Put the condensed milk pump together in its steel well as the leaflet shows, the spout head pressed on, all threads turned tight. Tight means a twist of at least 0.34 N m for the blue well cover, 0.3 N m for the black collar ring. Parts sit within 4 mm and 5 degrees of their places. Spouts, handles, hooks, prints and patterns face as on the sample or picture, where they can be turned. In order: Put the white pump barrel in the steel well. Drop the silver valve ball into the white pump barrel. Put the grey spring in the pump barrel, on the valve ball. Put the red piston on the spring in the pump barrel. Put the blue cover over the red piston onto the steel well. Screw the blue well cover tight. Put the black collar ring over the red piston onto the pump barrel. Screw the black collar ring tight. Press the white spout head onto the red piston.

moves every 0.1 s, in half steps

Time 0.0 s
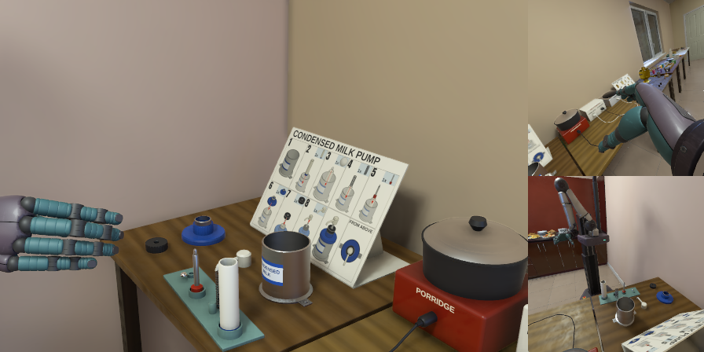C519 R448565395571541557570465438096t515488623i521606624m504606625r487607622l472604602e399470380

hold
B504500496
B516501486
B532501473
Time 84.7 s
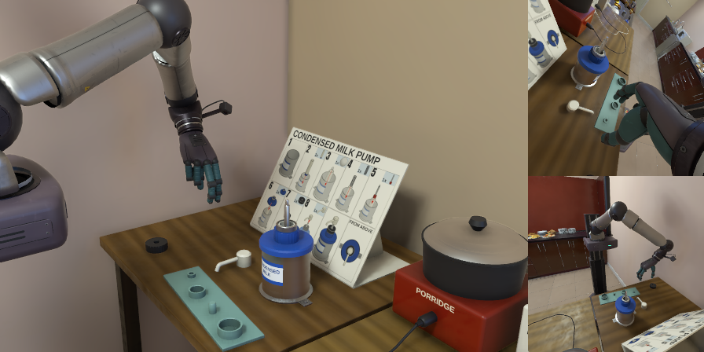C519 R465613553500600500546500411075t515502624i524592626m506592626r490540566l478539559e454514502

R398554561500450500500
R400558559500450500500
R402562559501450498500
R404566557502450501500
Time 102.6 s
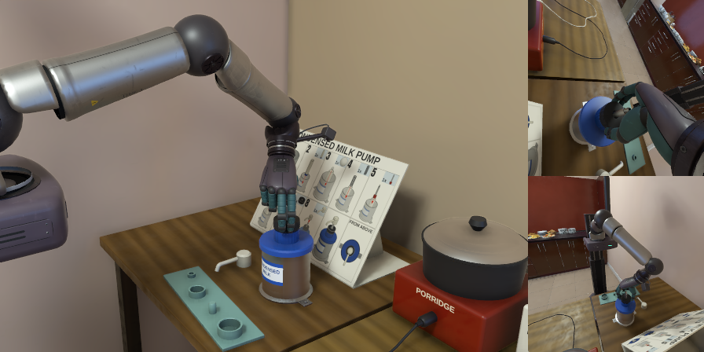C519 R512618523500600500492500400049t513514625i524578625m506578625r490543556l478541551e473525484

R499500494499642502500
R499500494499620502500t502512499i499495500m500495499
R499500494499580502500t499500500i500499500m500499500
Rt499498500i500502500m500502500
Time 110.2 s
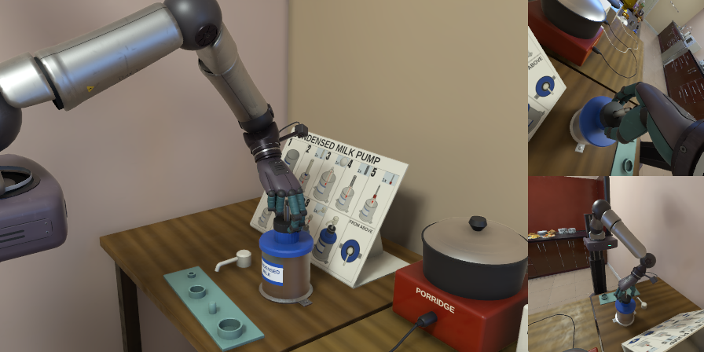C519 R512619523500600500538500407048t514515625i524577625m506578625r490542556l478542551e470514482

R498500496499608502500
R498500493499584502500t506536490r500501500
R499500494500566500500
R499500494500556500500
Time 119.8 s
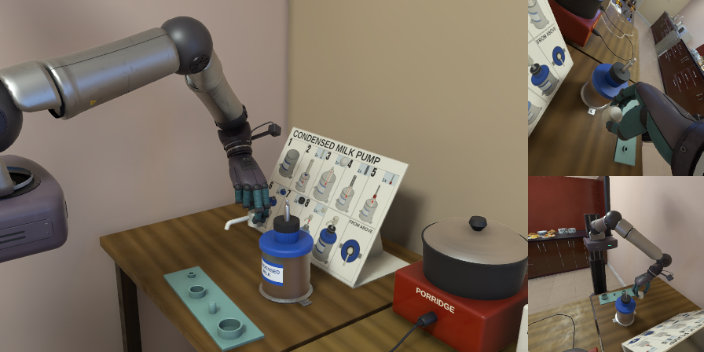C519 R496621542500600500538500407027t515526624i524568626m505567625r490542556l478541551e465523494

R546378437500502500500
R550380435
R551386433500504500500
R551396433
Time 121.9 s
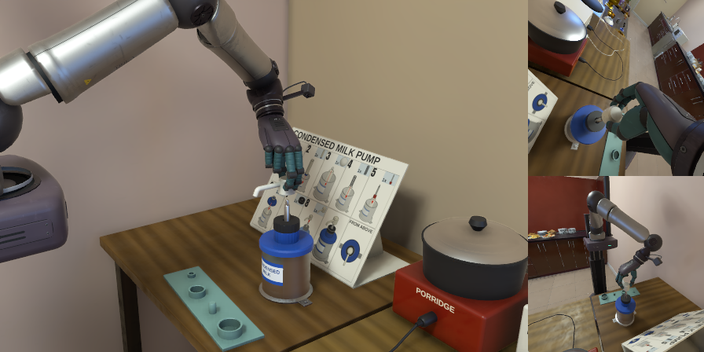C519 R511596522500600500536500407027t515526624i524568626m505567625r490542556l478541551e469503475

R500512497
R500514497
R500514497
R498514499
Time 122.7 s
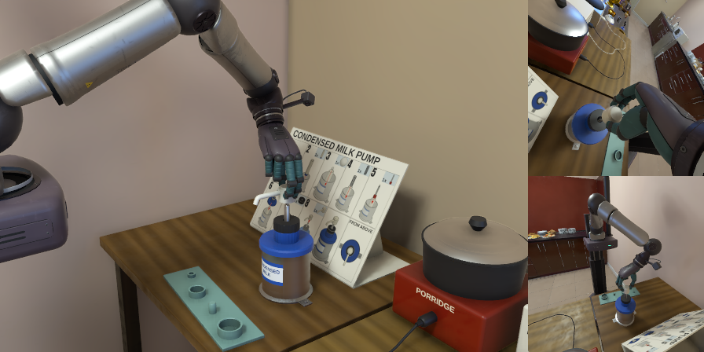C519 R511601523500600500536500407027t515526624i524568626m505567625r490542556l478541551e470506476

R500512497
R498516496
R498518496
R497520498
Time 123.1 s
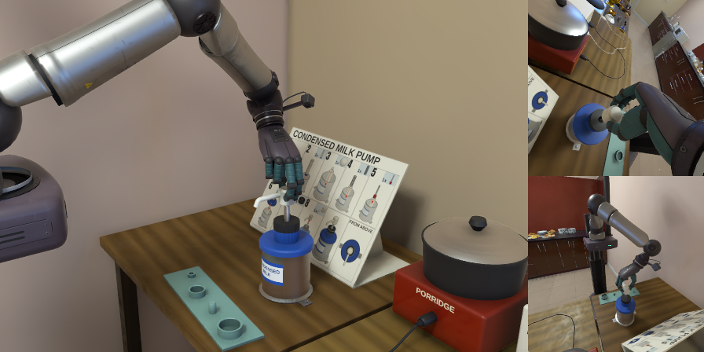C519 R511602522500600500536500407027t515526624i524568626m505568625r490543556l478541551e470507476

R497522498
R497524498
R498526496
R498530496
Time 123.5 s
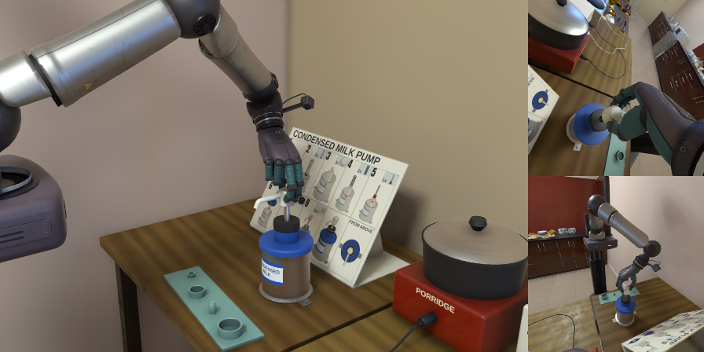C519 R512603523501600500536500407026t515526624i524568625m505567625r490543556l478541551e470508477

R498532496
hold
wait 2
R498510496
R500500497t504531488i498483494m500484494
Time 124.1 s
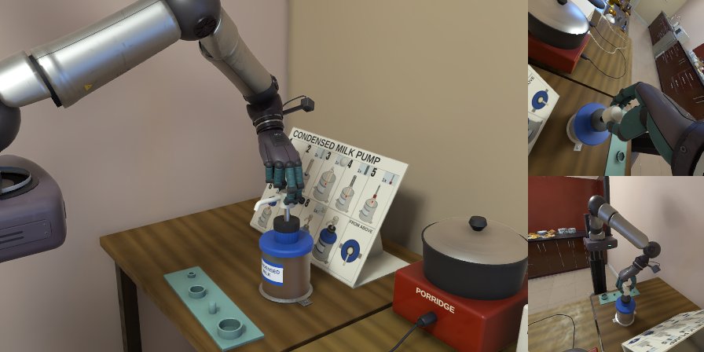C519 R512604522501600500536500407026t515526624i524567625m505567624r490543556l478541551e470508477

R500500497t501511498i499494499m500494499
R498500496t500499500i500501500m500501500
R498500496t500497500i500503500m500503500
Rt500496500i500505500m500505500
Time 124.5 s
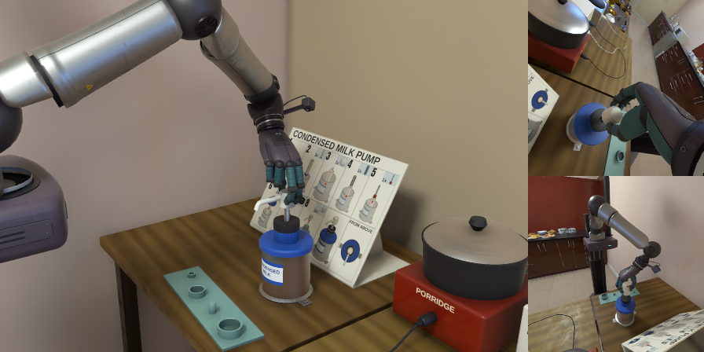C519 R512604522500600500536500407031t515523624i524569625m505569625r490543556l478541551e470508477

Rt500491500i500511500m500511500r500499504l500499501
Ri499508500m501509500r500499503l501498505
Rt500496500i500504500m501504500r500498507l500499504
R500494497t501496500i500504500m501504500r500499504l500499503
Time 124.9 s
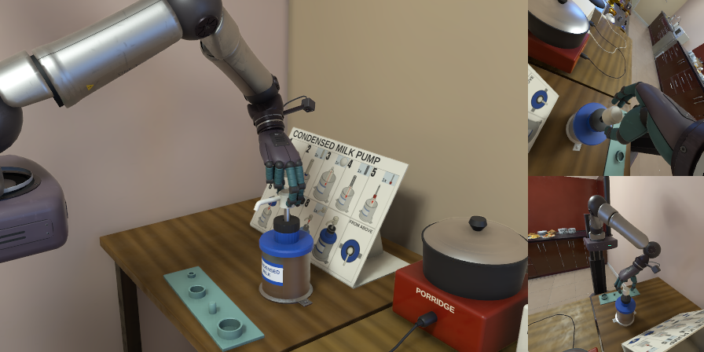C519 R512604522500600500536500407048t514515624i524578625m506578625r490541560l478540555e470508477

R500478497t501494501i500506500m500506501l500500502
R497458498r500500502
R488440493501500496500l501500502
R471432488503500490500t500499500m500501500r500500502
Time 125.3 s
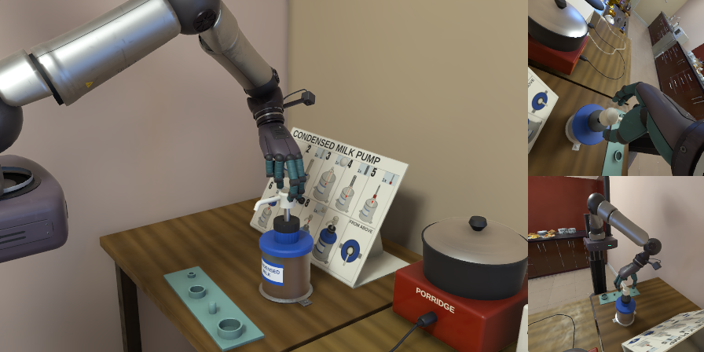C519 R511599522500600500536500407060t515509625i524584626m506584626r490541563l478540557e469505475

R437440477507500480500r500500502l500500502
R404454464511500473500l500500502
R384476454513500470500r500500502
R382494453513500470500
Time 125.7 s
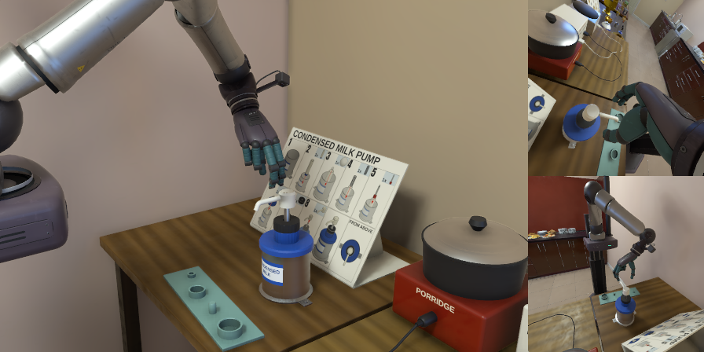C519 R502591519511599504536500407060t515509625i524584625m506584626r490541565l478539559e463491470

R405510460510500477500
R433516472507502485500
R462514484
hold
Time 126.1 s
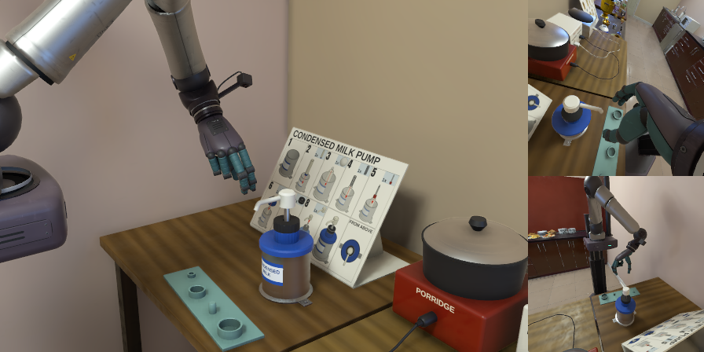C519 R488593514524597509536500407060t515509625i524584625m506584626r490541566l479539559e458485469

R492502494500500500500
hold
hold
hold
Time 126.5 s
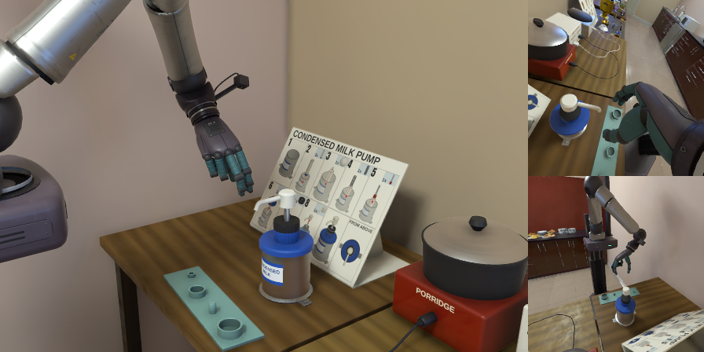C519 R487593513524597509535500407060t515509625i524584625m506584626r490541566l479539559e458485469

hold
hold
hold
hold
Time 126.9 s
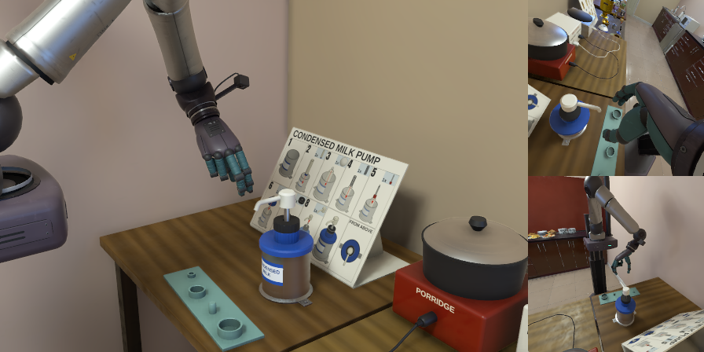C519 R487593513524597509536500407060t515509625i524584625m506584626r490541566l479539559e458485469

hold
hold
hold
hold
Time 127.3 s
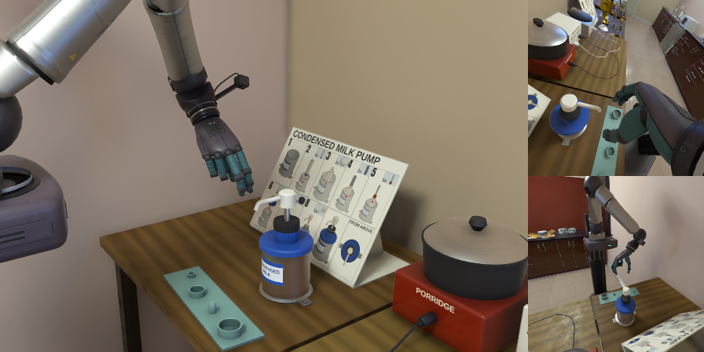C519 R487593513524597509536500407060t515509625i524584625m506584626r490541566l479539559e458485469

done
